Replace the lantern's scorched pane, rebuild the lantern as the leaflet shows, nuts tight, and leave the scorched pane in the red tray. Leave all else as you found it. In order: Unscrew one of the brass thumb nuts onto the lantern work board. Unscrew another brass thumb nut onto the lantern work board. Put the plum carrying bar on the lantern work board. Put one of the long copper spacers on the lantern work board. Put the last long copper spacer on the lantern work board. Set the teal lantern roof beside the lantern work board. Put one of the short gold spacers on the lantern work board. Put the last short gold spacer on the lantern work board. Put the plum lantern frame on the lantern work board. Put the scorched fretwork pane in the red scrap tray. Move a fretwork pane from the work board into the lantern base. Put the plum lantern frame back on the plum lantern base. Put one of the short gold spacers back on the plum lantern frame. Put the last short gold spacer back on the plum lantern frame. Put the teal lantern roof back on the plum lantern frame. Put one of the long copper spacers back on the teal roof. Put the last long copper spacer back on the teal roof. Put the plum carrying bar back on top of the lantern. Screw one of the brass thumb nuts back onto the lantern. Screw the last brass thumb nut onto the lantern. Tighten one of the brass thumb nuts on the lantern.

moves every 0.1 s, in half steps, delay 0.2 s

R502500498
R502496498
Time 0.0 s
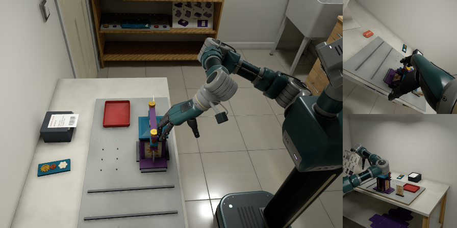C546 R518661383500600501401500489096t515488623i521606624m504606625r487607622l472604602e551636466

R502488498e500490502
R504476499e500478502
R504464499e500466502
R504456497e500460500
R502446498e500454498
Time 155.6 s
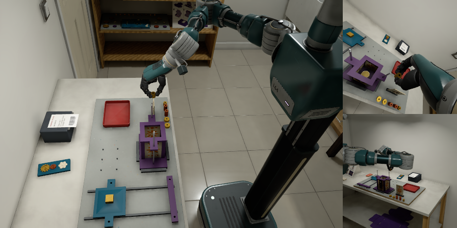C546 R495664439499600500400499491010t515534624i523558626m507560625r490543556l478542551e552616519

R525564590
R523568588
R520570586
R522572584
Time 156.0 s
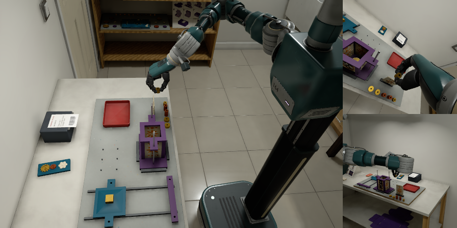C546 R499676458499600500400499491010t515534624i523558625m507560625r490543556l478542551e569613528

R522574582
R522578578
R519580576
R519582573t500509498
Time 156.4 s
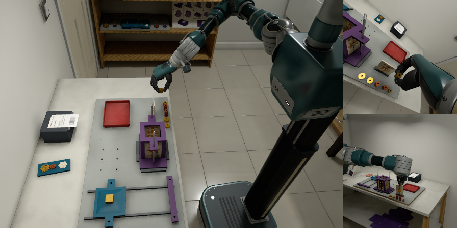C546 R502689473499600500400499491010t515534624i523558625m507560625r490543556l478542551e579611532

R516584567
R516584557
R512572537
R508554519
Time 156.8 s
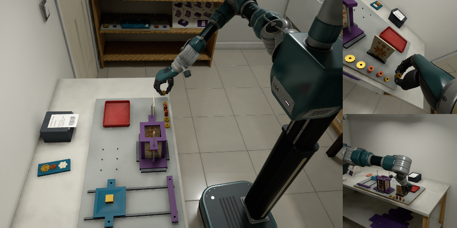C546 R505706488499600500400499491010t514534624i523558625m507560625r490543556l478542551e582610533

R503530506
R502514502
R502502500502500500500
R502500498
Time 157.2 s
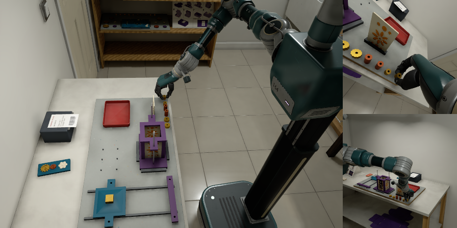C546 R506716492499600500400499491010t514534624i523558625m507560625r490543556l478542551e579613532

hold
hold
R502498498
hold
hold
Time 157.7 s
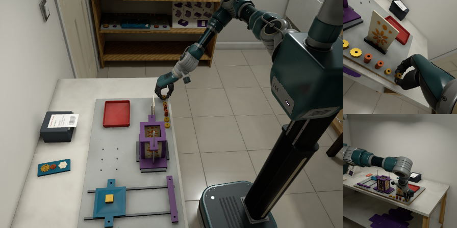C546 R506717492500600500400500491010t514534624i523558625m507560625r490543556l478542551e579613532

hold
R504504498498500502500
R504510496496500504500
R504512496
R504508498
hold
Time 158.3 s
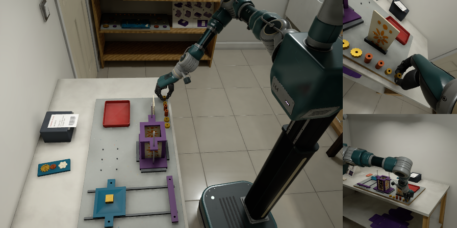C546 R506718492498600499400498491010t514534624i523558625m507560625r490543556l478542551e579614532

hold
hold
Rt501505499i500498499m499497499
Rt501500500i500499500m500499500
Rt500499500i500501500m500501500
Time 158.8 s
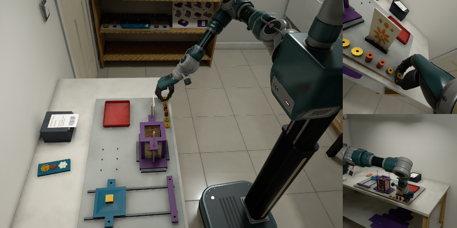C546 R506719492498600499400498491010t514533624i523558625m507560625r490543556l478542551e579614531

Rt500499500i500502500m501502500
R502500498t500498500i500503500m500503500
Rt500498500i500503500m500503500
Rt500497500i500505500r500499501l500499501
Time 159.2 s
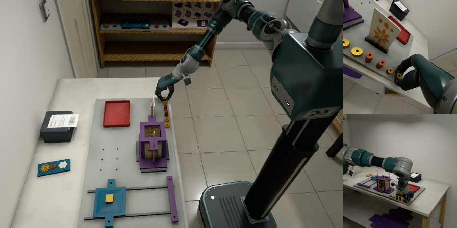C546 R506719492498600499400498491014t515531625i524559625m507562625r490543556l478542551e579614531

Rr500499502
Rt500499500m500501500r500498506l501498505
Rr500499504l501499504
R502490498t501498500i500503500m500503500r500499506
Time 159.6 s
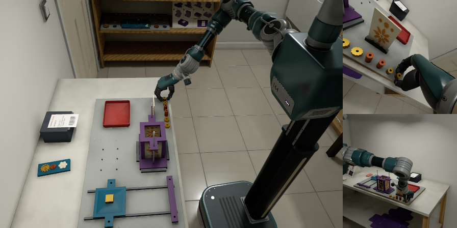C546 R506719492498600499400498491020t514529625i524564625m507564625r490542557l478541552e579614531

R502474498r500499505l501499503
R503456490r500498503
R508444475t500499500r500500502l500499502
R512436453r500500501l500500502
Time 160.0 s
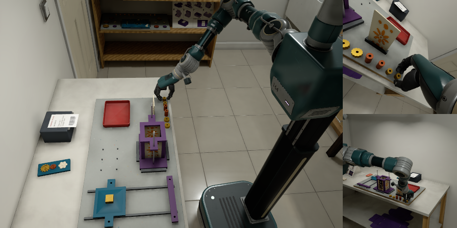C546 R506716492498600499400498491025t515527625i524567625m507567625r490540564l479539557e580612532

R516428432
R518426418
R517426410
R513430404502500498500
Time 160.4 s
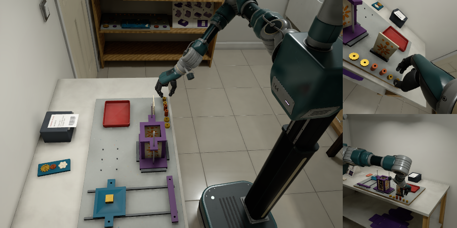C546 R508703481498600499400498491026t515527625i524568625m507567625r490540566l479539559e583609533

R511434403
R507436403
R505440401e434522478
R500442398
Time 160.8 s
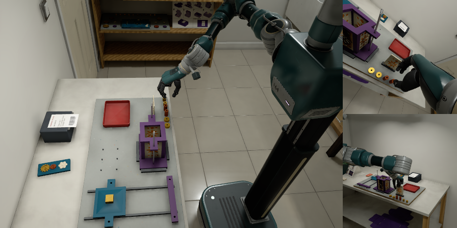C546 R511689463499600500400499491026t515526625i524568625m507567625r490540566l479539559e576613531

R494446396
R492454394
R486462393
R482474391502498500500e394524420
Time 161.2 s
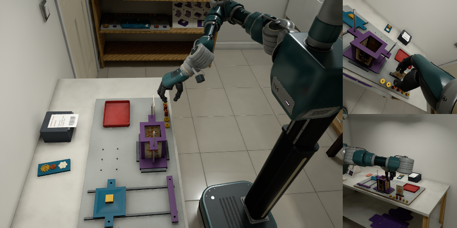C546 R511678442499600499400499491026t515526625i524568625m507567625r490540566l479539559e557619522

R478490394e403524411
R479514406e424526419
R483540427
R492556455
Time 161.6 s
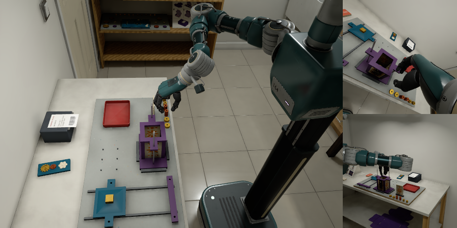C546 R507674421499600500401499490026t515526625i524568625m507567625r490540566l479539559e538624504

R498556478500500500500
R499540492
R502522496
R502508498
